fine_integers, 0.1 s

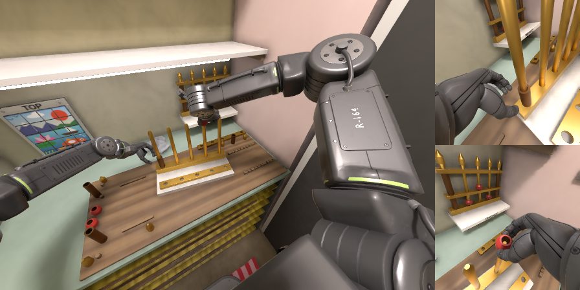R 604 -222 269, 44 18 -88, 39 -92 1, 27, tips 13 19 104, 20 59 105, 5 59 105, -8 35 47, -18 35 42. L 652 15 117, -19 -37 -91, -87 50 -2, 33, tips 13 -16 104, 20 -62 105, 6 -62 105, -8 -34 55, -18 -33 50. Base. Camera 129 -39 591, 66 -34 -67, -46 -89 0
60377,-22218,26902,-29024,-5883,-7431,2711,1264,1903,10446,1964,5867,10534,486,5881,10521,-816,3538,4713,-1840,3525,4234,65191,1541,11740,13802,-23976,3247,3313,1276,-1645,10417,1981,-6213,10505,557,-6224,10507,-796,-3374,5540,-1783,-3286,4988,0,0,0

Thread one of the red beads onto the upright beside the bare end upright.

60362,-22303,22322,-29026,-5879,-7422,1223,1314,3195,10151,1903,5333,10422,455,5165,10303,-830,3466,4796,-1813,3529,4222,65187,1553,11745,13805,-23978,3245,3279,1294,-1712,10418,1979,-6180,10500,553,-6231,10503,-795,-3371,5485,-1740,-3297,5009,-2,-2,-2
